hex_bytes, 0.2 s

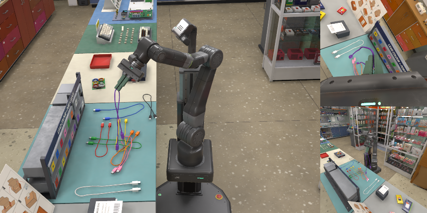R -211 778 1363, -63 69 -36, -77 -47 43, 3. Base. Camera 1228, -2 54 84, 100 3 0

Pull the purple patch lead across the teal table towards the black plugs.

800800800800800800FEF800800800
